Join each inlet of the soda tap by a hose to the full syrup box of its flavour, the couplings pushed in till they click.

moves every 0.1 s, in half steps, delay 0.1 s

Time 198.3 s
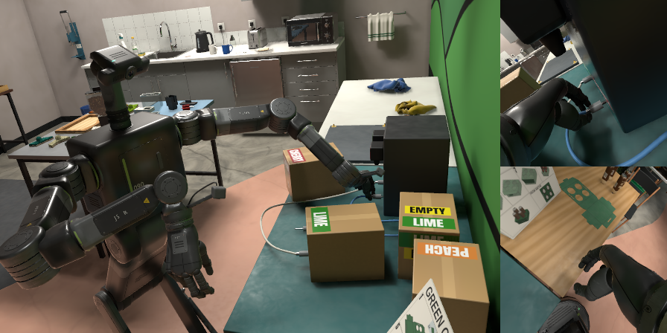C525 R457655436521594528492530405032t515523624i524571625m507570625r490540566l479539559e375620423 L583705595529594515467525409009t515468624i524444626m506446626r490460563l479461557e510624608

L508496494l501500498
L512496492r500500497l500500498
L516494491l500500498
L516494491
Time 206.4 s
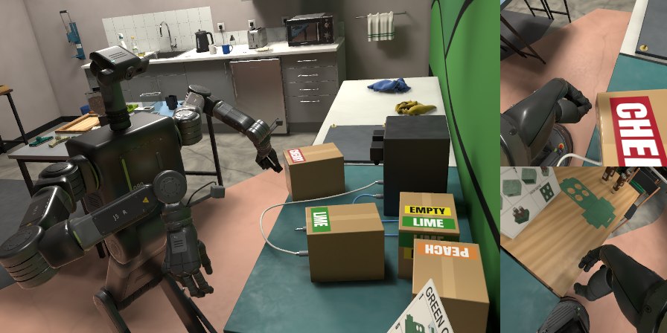C525 R456655436521594527492530405032t515523624i524571625m507570625r490540566l479539559e375620423 L504695649547587488540467414000t516451622i524449626m505455622r490458557l478458552e431617670

Lt503475486i495517492m499510494
Lm499509494
Lt503478488i495516493m499508495
Ll501501501
L507496495i494514493e503510501
L519496492500498500500t499495498i496503498m500500501
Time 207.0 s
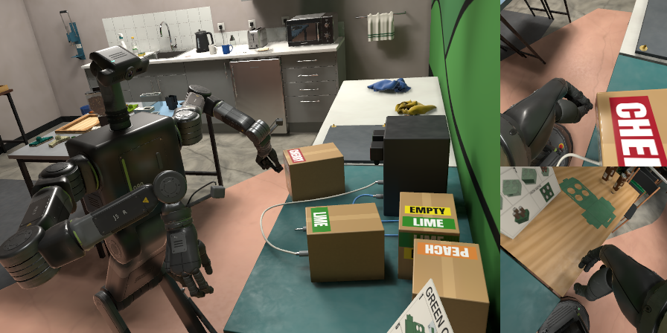C525 R456655436521594527492530405032t515523624i524571625m507570625r490540566l479539559e375620423 L504695649547587488540467414000t517450622i527452625m506455622r490458558l478459552e431617670

L529498490t502478488i495513494m499508495r500501501l500500501
L532500490t504469481i497524489m499512492r499500500
L540496492t504470482i494521490r499500499l500500499
L552496491t503475486i495519491m499510494
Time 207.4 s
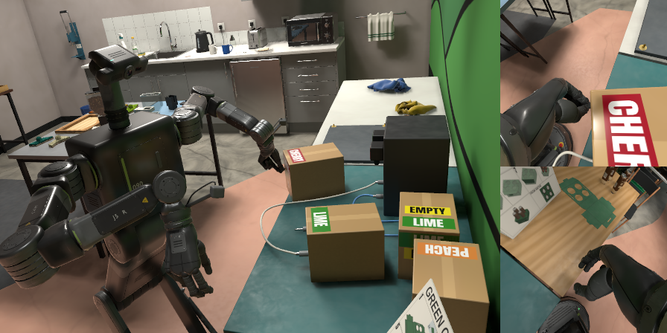C525 R456655436521594527492530405032t515523624i524571625m507570625r490540566l479539559e375620423 L506695648546588489542468415000t516449621i524448626m505455622r490458559l479459553e435619670

L561498490t503481489i495518492m500505497r500500499
L570498488t503483490i496518492m500504498
L567500488t503484491m500503499l500500501
L556498486t503482489i493521491m500505497e529512497
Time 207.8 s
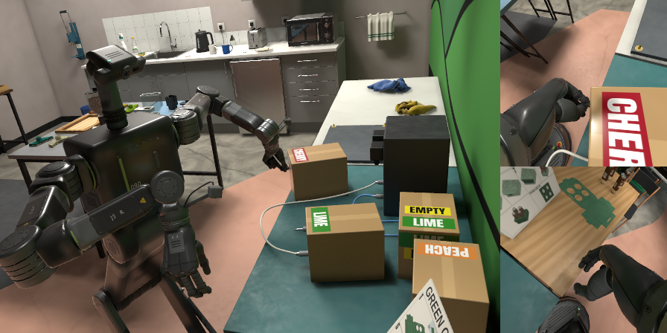C525 R456655436521594527492530405032t515523624i524571625m507570625r490540566l479539559e376620423 L512694647546588491543469415000t516444620i526445627m505459620r490458558l478459552e442619670

L545498488t506476484i495525488m500507495
L550498488m500507496l501499499
L550494488t503485491i494521491m500504498
L546494485t503487493i494519492m500503499l501500500
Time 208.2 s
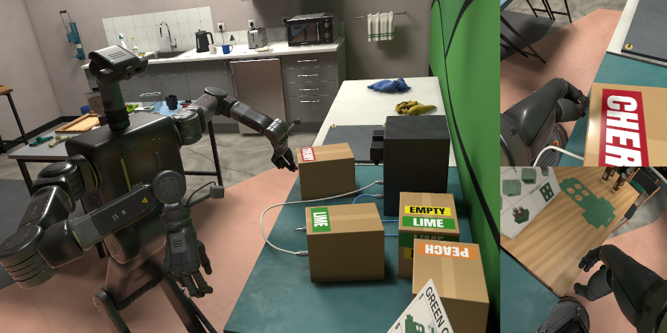C525 R456655436521594527492530405032t515523624i524571625m507570625r490540566l479539559e375620423 L520695646546588490543468415000t516442619i525445627m505459619r490458558l478459553e449621668

L539496485m500503498
L530498487t504487492i498521491m500502499
Lt505487492i499522491r500500501
Lt506484490i499525490m500503499
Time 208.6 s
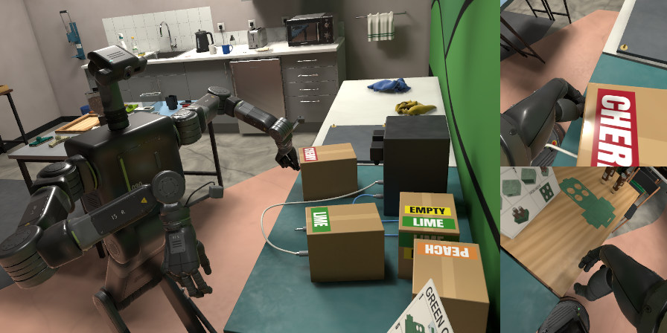C525 R456655436521594527492530405032t515523624i524571625m507570625r490540566l479539559e375620423 L524694646546588491543469415000t513442619i519441628m505460619r490458558l479459553e452621667

Lt506481487i499528488m500504497r500499500
Lt504486491i495524490m500503498r500500499
Lt503488493i494522491m500503498
Lt503484490i494524489m500505497
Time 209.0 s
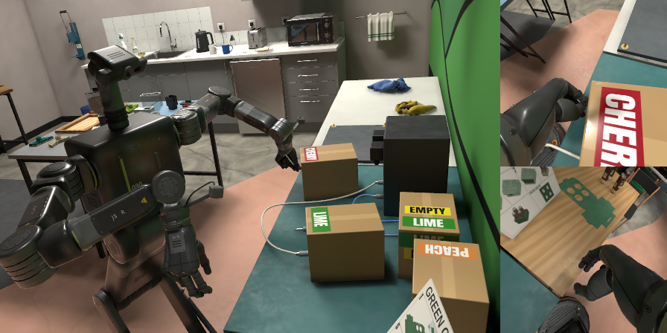C525 R456655436521594527492530405032t515523624i524571625m507570625r490540566l479539559e375620423 L523695646545589490543469415000t516441618i525443627m505460619r490458558l479459553e452621667

Lt503485491i493523490m500505498
Lt503486491i494523490m500504498
Lt504487492i496523490
Lt504489493i496522491m500503498
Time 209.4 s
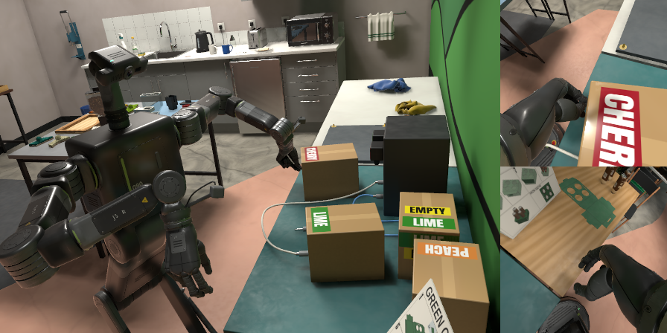C525 R456655436521594527492530405032t515523624i524571625m507570625r490540566l479539559e375620423 L524695646546588490543469415000t515440618i524443627m505460620r490458558l479459553e452621667

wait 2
Lt503488493
hold
L525494490
L533494487t502490494i494520492r500500501
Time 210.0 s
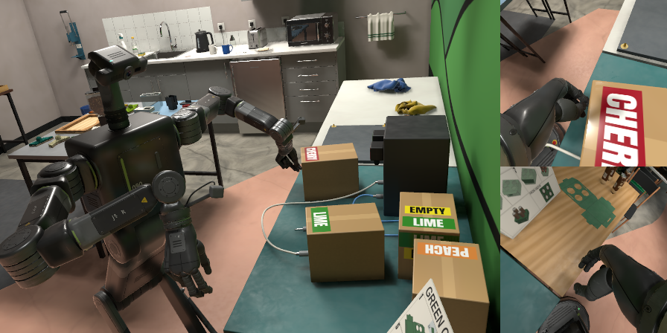C525 R456655436521594527492530405032t515523624i524571625m507570625r490540566l479539559e375620423 L524695646545589490543469416000t516440618i526444627m505460620r490458558l479459553e452621667

L542494483m500502499
L549494483t504477482i490528486m499510493
L550492480t503482487i488526489m499508495r500499499
L534494482t501490493i490523491m499505498l500500499
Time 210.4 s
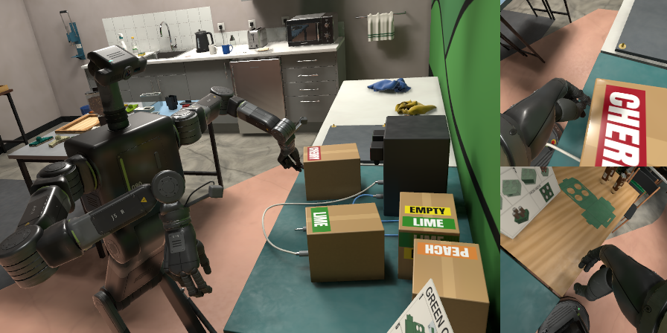C525 R456655436521594527492529405032t515523624i524571625m507570625r490540566l479539559e375620423 L527695645546588491543468416000t517437616i529444627m505461619r490458559l479459553e456621666

Lt502496498i493519492m500500501r500500499
Lt501500500i494518493m500498502l500500501
Lt501504502i495516494m501495503r500501501
Lt501509505i496513496m501493504r500501502l500500502
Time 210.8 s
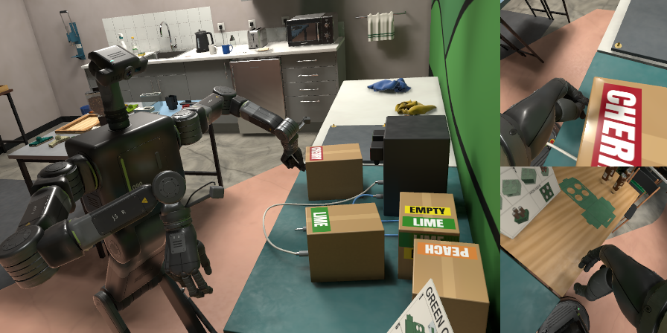C525 R456655436521594527492530405032t515523624i524571625m507570625r490540566l479539559e375620423 L529695644546588490543468415000t515437616i526444627m505463619r490458558l478459552e457621666

Lt501514507i498511497m501492505r500501503l501501502
Lr500501503l501501502
Ll501501502
Lr500500502
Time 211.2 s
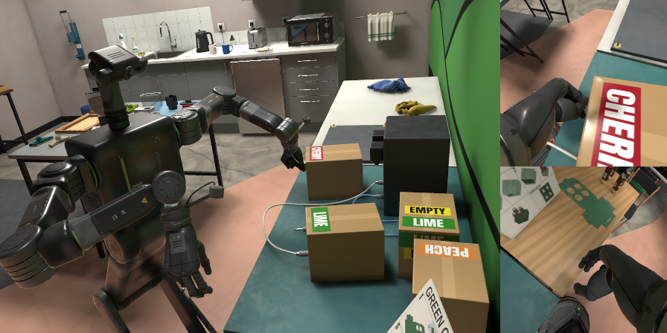C525 R456655436521594527492530405032t515523624i524571625m507570625r490540566l479539559e375620423 L529694644546588490542468415000t516437616i526442628m505462620r490459561l479460555e457621666

Ll500500501
Ll500500501
hold
L513498494
L493494497498502497500e476506507
L471492496495500496500
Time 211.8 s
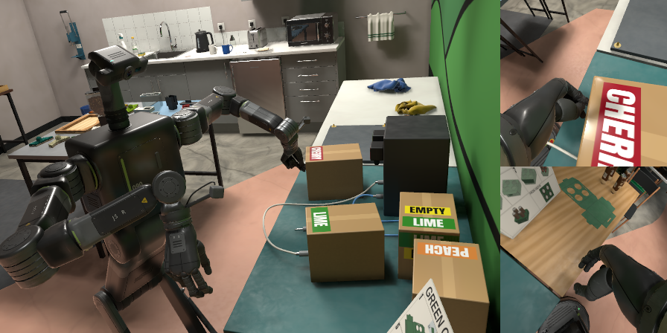C525 R456655436521594527492530405032t515523624i524571625m507570625r490540566l479539559e375620423 L529694644547588490542468415000t516437616i526443628m505462620r490459563l479461557e457621666

L449488482486492497500
L437486466479484498500t499519508i498505498m501488505r500500501
L449486450473480499500t499523508i499500499m501483506l500500501e461516507
L465488442470478499500t499531509i499491500m502474506r500500502l500500502e475526503
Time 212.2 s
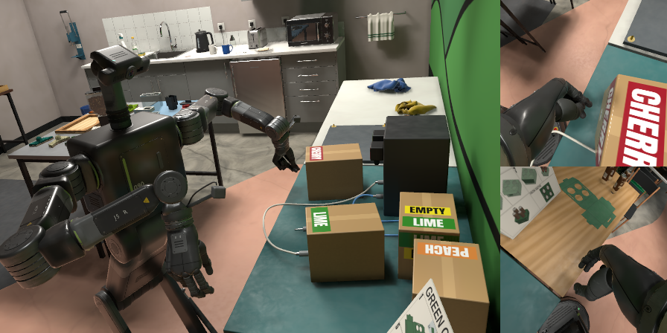C525 R457655436521594527492530405032t515523624i524571625m507570625r490540566l479539559e375620423 L519692639549585484548458423000t516438617i526445627m505462620r490459563l479461557e448622668

L476490437468476500500t499538508i499487499m501471506
L477492438470474502500i498486498m501475505r500500502
L480494439472474502500t498533507i499486500l500500501
L483496441475470503500t499512501m500491501r500501501
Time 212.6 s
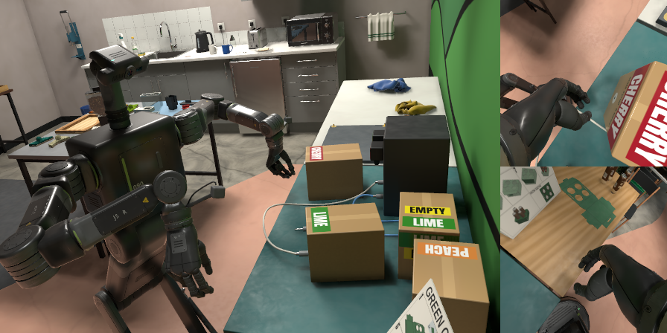C525 R457655436521594527492530405032t515523624i524571625m507570625r490540566l479539559e375620423 L514690626553581475560443444020t516470624i525433626m506436624r490459565l479461559e444626669

L487500443479468505500m500495501e517518496
L492502447483466504500e523520494
L496504452487464502500
L499504452488464504500
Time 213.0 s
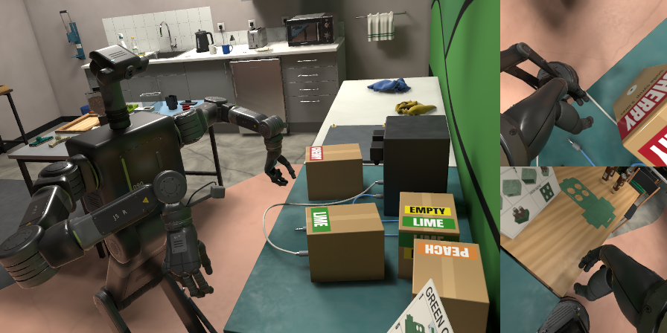C525 R457655436521594527492530405032t515523624i524571625m507570625r490540566l479539559e375620423 L511691615557579477572438468032t515477624i524430626m506430625r490460566l478461559e447629668

L499504452489464505500
L499504452489462505500
L499506452489462505500
L499506452489464505500e537504487
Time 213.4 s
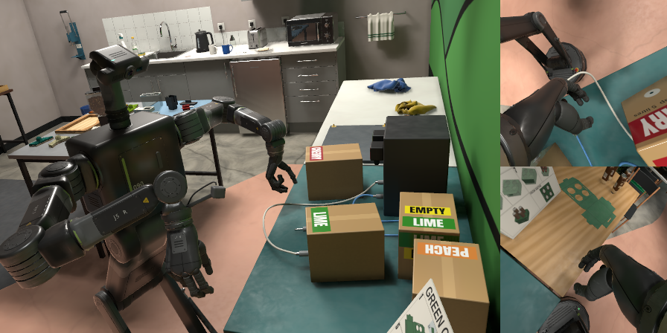C525 R457655436521594527492530405032t515523624i524571625m507570625r490540566l479539559e375620423 L511692606560579487579439495032t515477624i524430626m506430625r490460566l478461559e455630666

L499504452490464507500e537506487
L499504452488464508500
L500504454488464508500
L501504453490462510500
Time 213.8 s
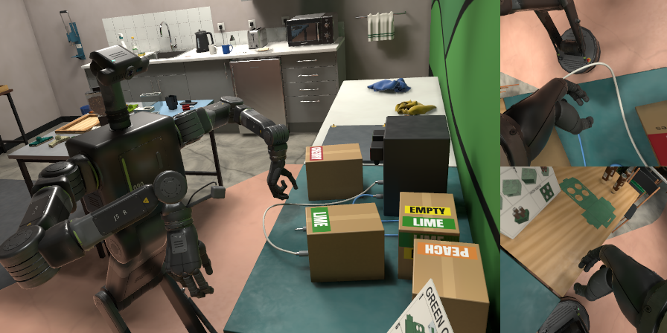C525 R457655436521594527492530405032t515523624i524571625m507570625r490540566l479539559e375620423 L511694596558582497580444521032t515477624i524430626m506430625r490460566l478461559e463630663

L501504453490464510500e544476482
L503504454490464510500
L506504459491464511500
L509502464489464512500
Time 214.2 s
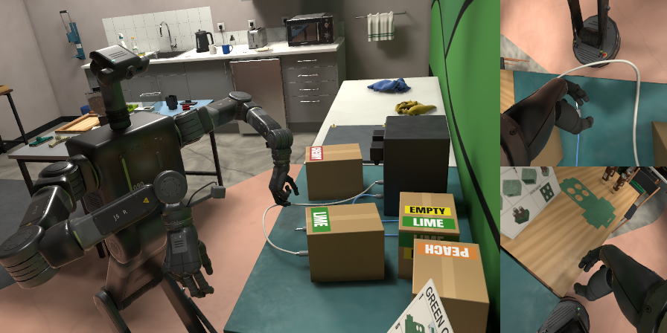C525 R457655436521594527492530405032t515523624i524571625m507570625r490540566l479539559e375620423 L512696586550586507574453548032t515477624i524430626m506430625r490460566l478461559e474625658

L513500469489466512500
L518500473489466515500
L522500475489466515500
L523500477489466515500
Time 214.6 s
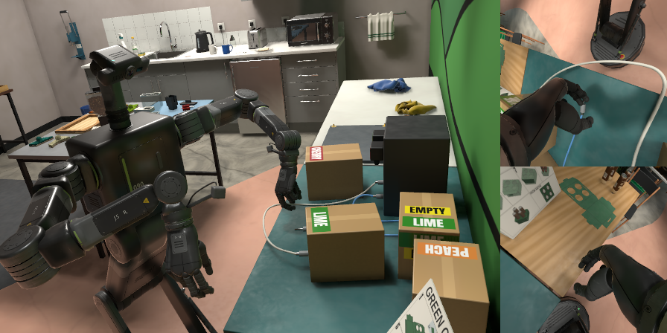C525 R457655436521594527492530405032t515523624i524571625m507570625r490540566l479539559e375620423 L515696581539591511565464567032t515477624i524430626m506430625r490460566l478461559e478623655

L524500479489468515500
L525500480488468518500
L522500480488468518500
L522502480489468520500
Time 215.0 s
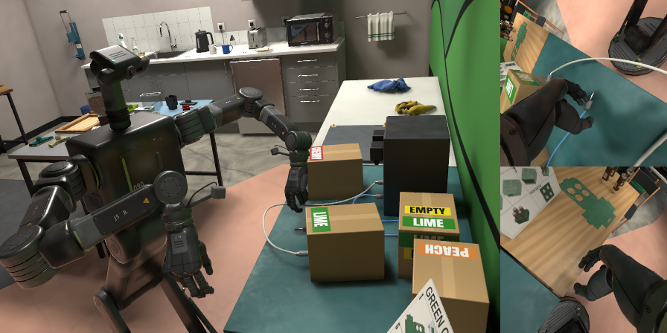C525 R457655436521594527492530405032t515523624i524571625m507570625r490540566l479539559e375620423 L519697577525596511550477583032t515477624i524430626m506430625r490460566l478461559e483622652

L524502479489468520500
L525500480490468521500
L524500481490470521500
L524500481490470521500
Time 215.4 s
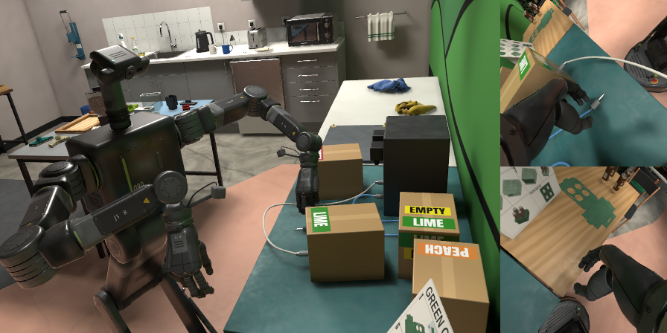C525 R457655436521594527492530405032t515523624i524571625m507570625r490540566l479539559e375620423 L525698572505600507530491595032t515477624i524430626m506430625r490460566l478461559e489619646

L524502481492470523500
L524502481492472523500
L520506484493476517500
L517512486493478515500
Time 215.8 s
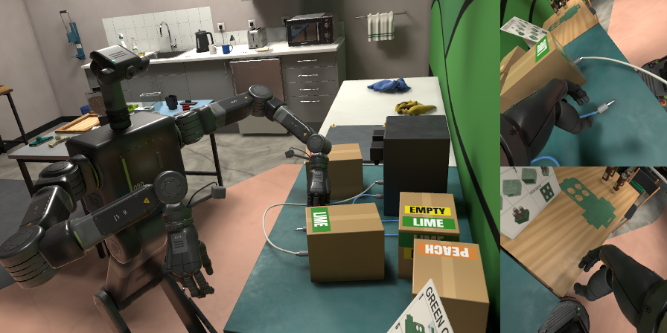C525 R457655436521594527492530405032t515523624i524571625m507570625r490540566l479539559e375620423 L529699568489599502512500599032t515477624i524430626m506430625r490460566l478461559e492618643

L509526492497486509500
L501534494499492506500
L499524498
hold
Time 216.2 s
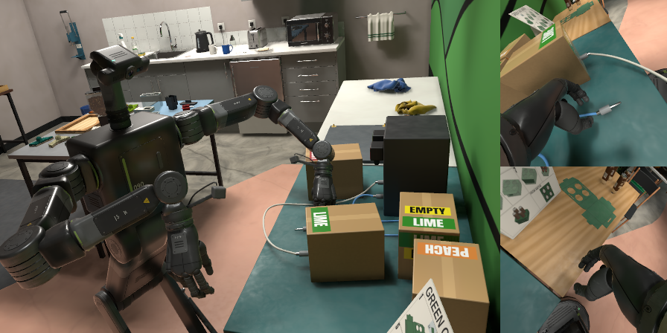C525 R457655436521594527492530405032t515523624i524571625m507570625r490540566l479539559e375620423 L531705566483598498503502600032t515477624i524430626m506430625r490460566l478461559e496619638

L497498499499500498500
hold
hold
hold
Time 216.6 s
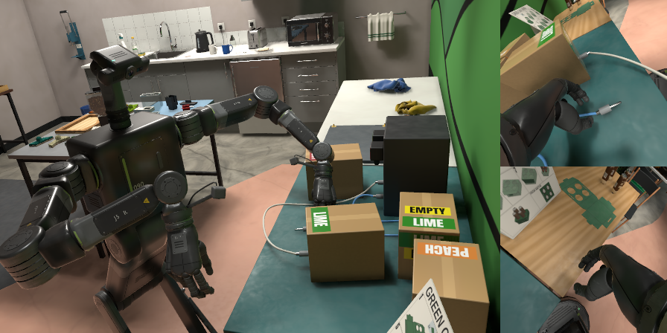C525 R457655436521594527492530405032t515523624i524571625m507570625r490540566l479539559e375620423 L531705566483599498503503600032t515477624i524430626m506430625r490460566l478461559e496619638

hold
L496496501
L494496502
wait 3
L481510501499502503500t500496500i499503500m500501500
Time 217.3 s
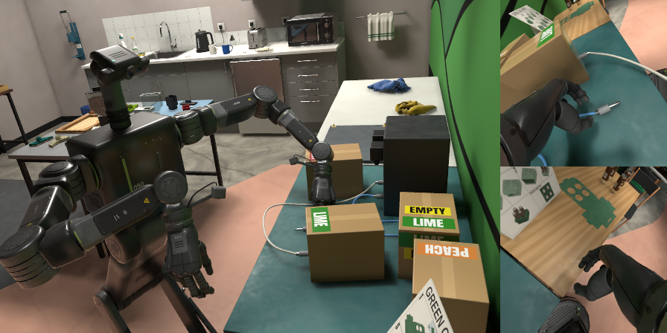C525 R457655436521594527492530405032t515523624i524571625m507570625r490540566l479539559e375620423 L530705567483599498503503600032t515477624i524430626m506430625r490460566l478461559e495619639

L467522501498502504500t500492499i499505499m500503499r500499499l501500499
L463532503498502504500t500499500i500501499m500501500r499500500l501500500e495514503
L470534502499500503500t500501500e497520499
L481532501r500500501
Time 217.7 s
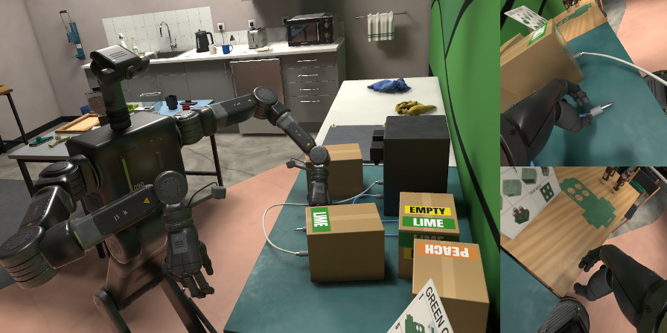C525 R457655436521594527492530405032t515523624i524571625m507570625r490540566l479539559e375620423 L525709567481598497504504600024t515472624i523434625m506432625r490460565l479461559e495621639

L493522500500500500500
L497510499
L497502499
hold
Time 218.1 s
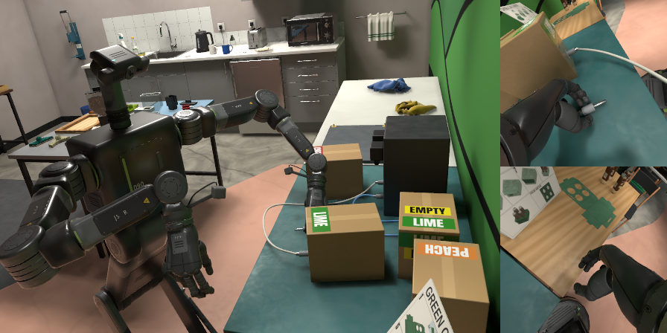C525 R457655436521594527492530405032t515523624i524571625m507570625r490540566l479539559e375620423 L523715567480598497504504600028t515474624i524431625m506431625r490460566l479461559e496623638

Lt500498500i500501500m500502500
Lt500495500i500503500m500504500
Lm500505500
Lt500496500i500504500m500505500
Lt500497500i500504500m500504500
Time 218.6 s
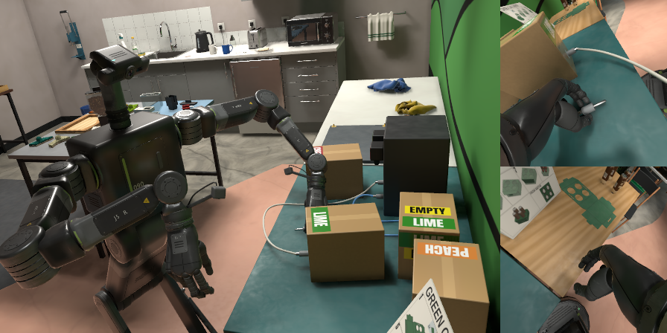C525 R457655436521594527492530405032t515523624i524571625m507570625r490540566l479539559e375620423 L523715567480598497504504600021t515471624i524434625m506435625r490460566l479461559e496623638

Lt500497500m500505500
Lt500496500i500504500m500505500
Lt500501500i500504500m500499500
Lm500499500
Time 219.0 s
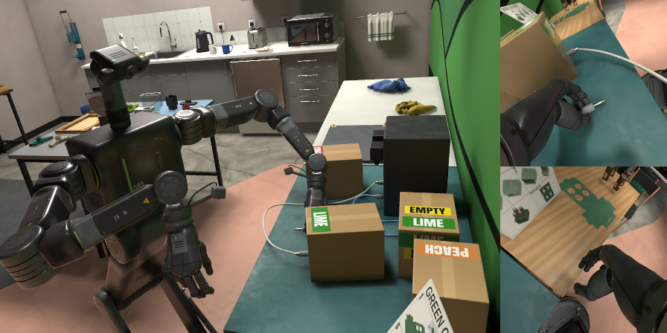C525 R457655436521594527492530405032t515523624i524571625m507570625r490540566l479539559e375620423 L523715567480598497504504600015t515469625i524438625m506439626r490460566l479461559e496623638

Lt500493498i499501499m500504498
Lt501483495i499504498m500508497r500500497l500500498
Lt503475491i498508497m499512495
Lt503476491i498510497m499512495r500500497l500500497
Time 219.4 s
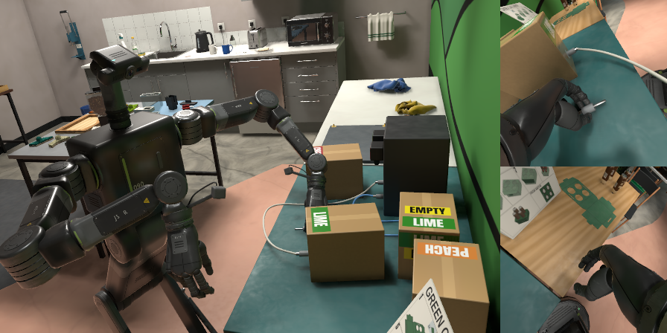C525 R457655436521594527492530405032t515523624i524571625m507570625r490540566l479539559e375620423 L523715567480598497504504600014t515468624i524439625m506439625r490460566l479461559e496623638

L496494501m499513495r500500497
L486480505503504501500t502478492i499511496r500500497l501499498
L469466512506508501500i499511496r500500497l501499498
L442466525510514500500r500500497l500499498
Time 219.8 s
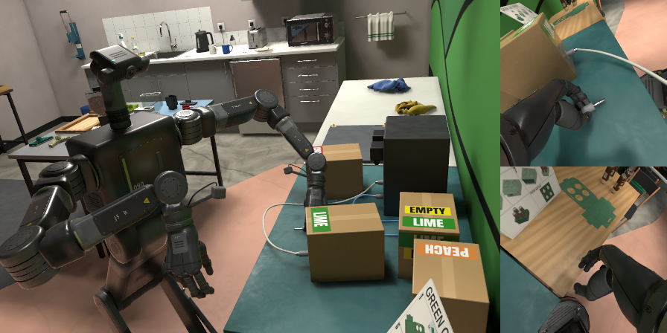C525 R457655436521594527492530405032t515523624i524571625m507570625r490540566l479539559e375620423 L522714568480598498505503600012t516466624i523439625m506439625r490460562l479460556e495622639

L417472538514520500500
L404478544516526501500r500499497l500500498
L402482548517528503500
L412488556515532504500l500499498
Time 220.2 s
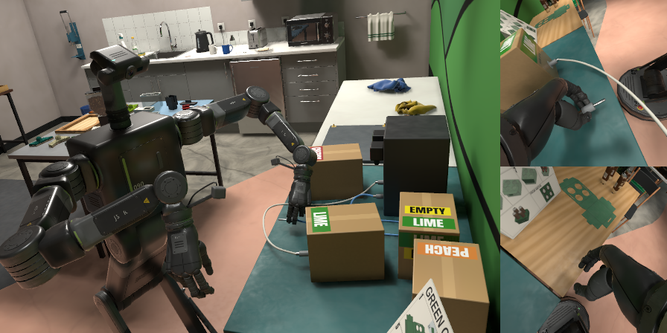C525 R457655436521594528492530405032t515523624i524571625m507570625r490540566l479539559e375620423 L507708575480598509519494598012t515466624i524439625m506440625r491460559l479459554e487621648

L428490564512536504500e454502532
L448494572507538503500r499499499l500499499
L467498576503538501500
L480500580503540501500
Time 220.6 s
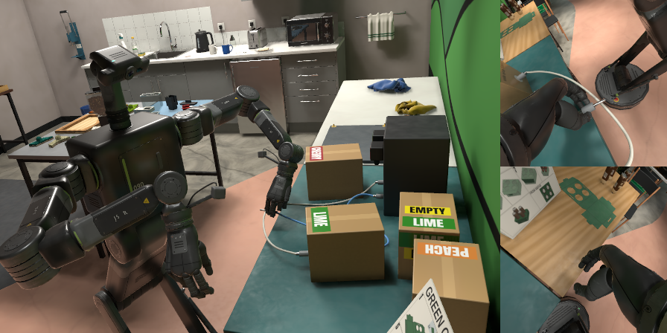C525 R457655436521594528492530405032t515523624i524571625m507570625r490540566l479539559e375620423 L492706589483596522542487590012t515466624i524439625m506440626r490459557l478458552e477621656

L485502581503540501500t501478491r500499499l500500499
L487502580501540502500
L487500580499540503500e469500519
L487500577498538504500e471500518
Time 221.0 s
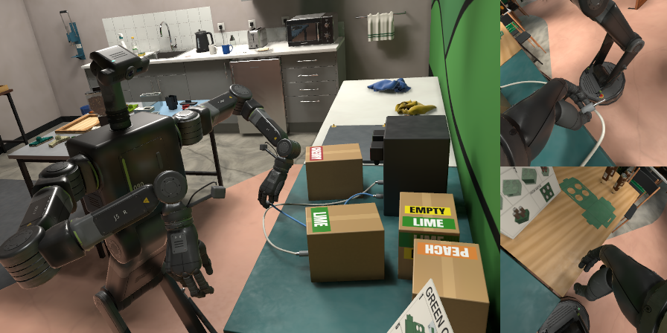C525 R457655436521594527492530405032t515523624i524571625m507570625r490540566l479539559e375620423 L490707607490596527566486574012t515466624i524439625m506440626r490458556l478458551e470620660

L487502577496538505500e474498515
L489502576497538507500e481496511
L489502576496538508500
L490500573496538508500
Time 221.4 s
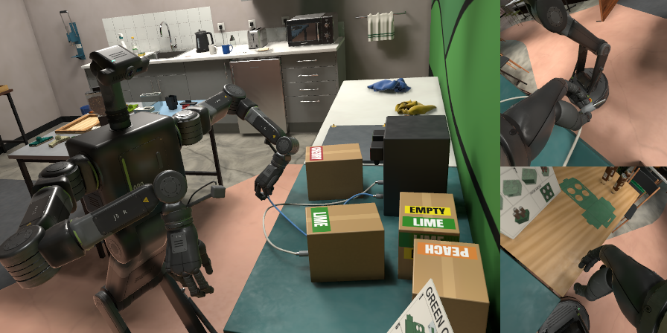C525 R457655436521594527492530405032t515523624i524571625m507570625r490540566l479539559e375620423 L487707624494596526584491553012t515466624i524439625m506440626r490457556l478458551e464619663

L492498566495538506500
L497498556492538503500
L500498542492538498500
L504496524491538494500e483500507
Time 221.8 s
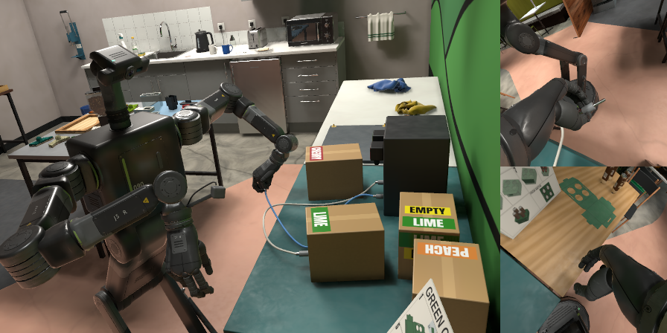C525 R457655436521594527492530405032t515523624i524571625m507570625r490540566l479539559e375620423 L486708638497597522596497528012t515466624i524439625m506440626r490457556l478458551e461618665

L508496512489536491500
L512496504488536489500
L511496502488534489500
L513494501488534489500
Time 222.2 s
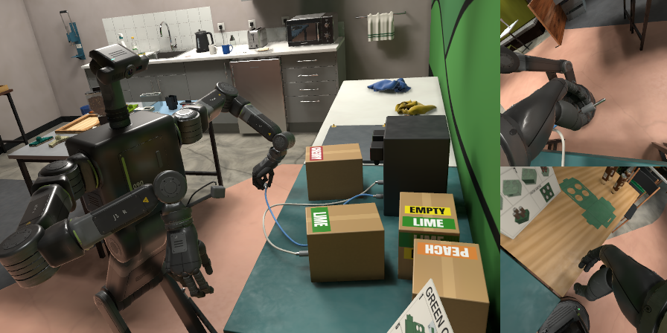C525 R457655436521594527492530405032t515523624i524571625m507570625r490540566l479539559e375620423 L489708642509599512600491498012t515466624i524439625m506440626r490457556l478458551e456617666

L513494501486534490500
L512496499486536490500e477502506
L513496501486536487500
L513494501486534487500
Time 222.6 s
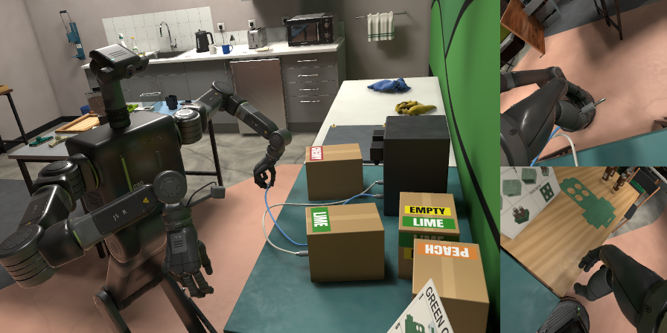C525 R457655436521594527492530405032t515523624i524571625m507570625r490540566l479539559e375620423 L492707642516599500596484478012t516466624i524439625m506440626r490457556l478458551e453616667

L513494501485534489500
L514496500486536490500
L516496501488536489500t500478492m500512494e475502505
L514496500489536488500
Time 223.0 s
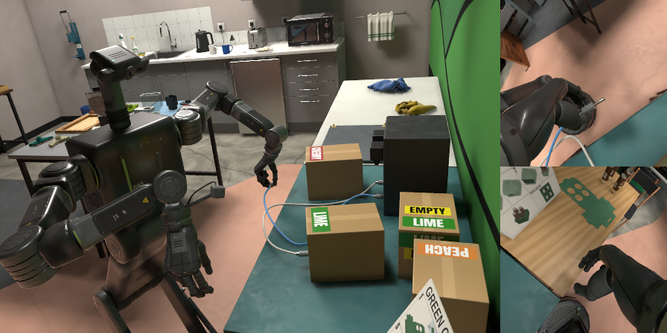C525 R456655436521594527492530405032t515523624i524571625m507570625r490540566l479539559e375620423 L495706642523596484586473456012t516466624i524439625m506440626r490457556l478458551e448615668

L514496500489536488500
L514494500493536490500
L516494501498536489500
L518494497500538490500
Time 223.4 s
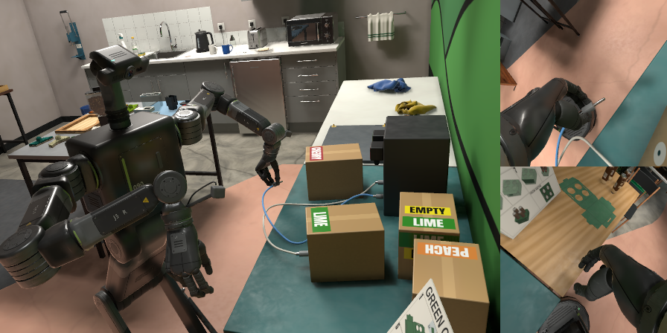C525 R456655436521594527492530405032t515523624i524571625m507570625r490540566l479539559e375620423 L498706641524593471570463438012t516467624i524439625m507440625r490457556l478458551e444615669

L518496497500538490500e491502501
L518496497500538490500
L516494499500538490500
L517494500502538489500
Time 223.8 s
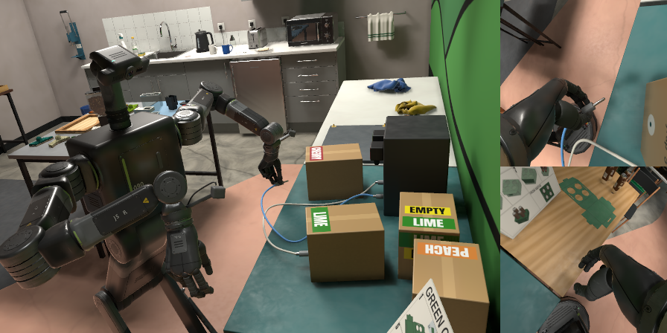C525 R457655436521594527492530405032t515523624i524571625m507570625r490540566l479539559e375620423 L502705641522591465547458422012t516467624i524439625m507440625r490457556l478458551e442615669

L517494500502538489500
L516494499500538490500e487496502
L518496497500538490500e487502502
L516496499500536490500
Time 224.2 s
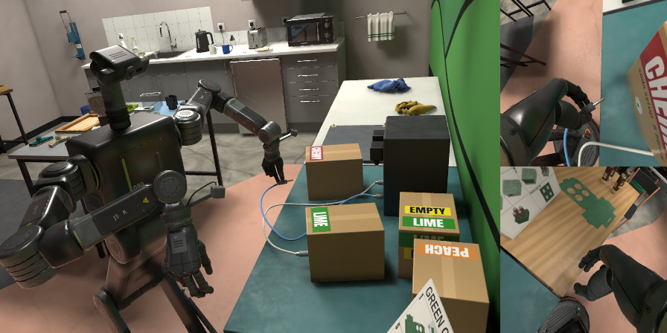C525 R457655436521594527492530405032t515523624i524571625m507570625r490540566l479539559e375620423 L505704641518590459521456412012t516467624i524439625m507440625r490457556l478458551e441613670

L516496499502532492500
L513496498502528492500
L515498497501524494500
L515500497499516496500
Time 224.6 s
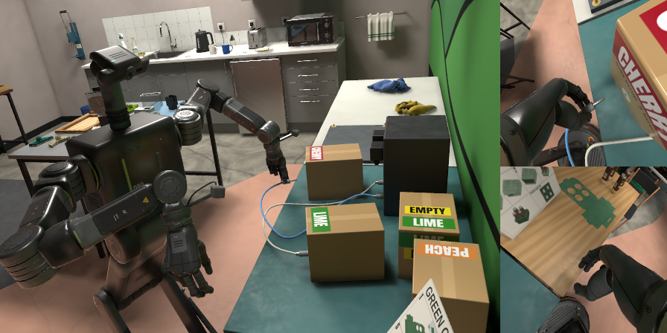C525 R457655436521594527492530405032t515523624i524571625m507570625r490540566l479539559e375620423 L509704641513589456496456410012t516467624i524439625m507440625r490457556l478458551e439613670

L517502496501510497500
L509502496
hold
hold
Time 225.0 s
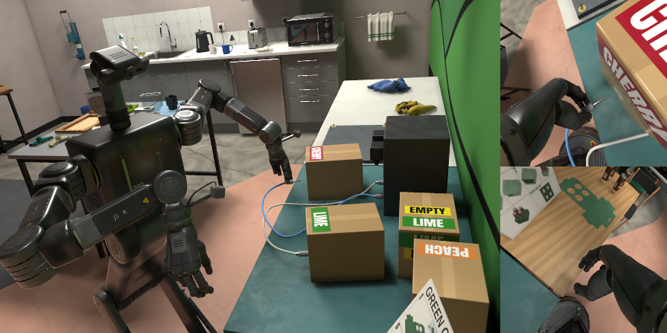C525 R457655436521594527492530405032t515523624i524571625m507570625r490540566l479539559e375620423 L512705641511589455488457411012t516467624i524439625m507440625r490457556l478458551e441613669

hold
L501496497500502500500
hold
hold
